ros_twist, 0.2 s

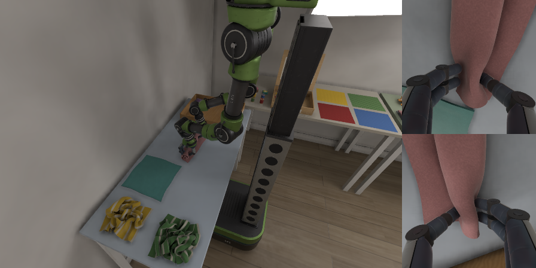R 391 -91 829, 28 0 -96, 96 0 28, 18, tips 0 -19 145, 12 16 146, -12 16 146. L 391 95 829, 28 0 -96, -96 0 -28, 24, tips 0 22 145, 12 -19 147, -12 -19 147. Base. Camera -20 869 1760, 27 -70 -66, -93 -36 0

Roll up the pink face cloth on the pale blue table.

right_twist: {linear: {x: -0.009, y: -0.003, z: 0.002}, angular: {x: 0.02, y: 0.12, z: 0.00}}
right_gripper: {position: 0.027}
right_thumb: {thumb_x: 0.000, thumb_y: -0.027, thumb_z: 0.000}
right_index: {index_x: 0.000, index_y: 0.033, index_z: 0.005}
right_middle: {middle_x: 0.000, middle_y: 0.034, middle_z: 0.005}
left_twist: {linear: {x: -0.005, y: -0.002, z: 0.003}, angular: {x: 0.00, y: 0.10, z: 0.04}}
left_gripper: {position: 0.030}
left_thumb: {thumb_x: 0.000, thumb_y: 0.019, thumb_z: 0.006}
left_index: {index_x: 0.000, index_y: -0.028, index_z: 0.000}
left_middle: {middle_x: 0.000, middle_y: -0.024, middle_z: 0.000}
cmd_vel: {linear: {x: 0.000, y: 0.000}, angular: {z: 0.00}}
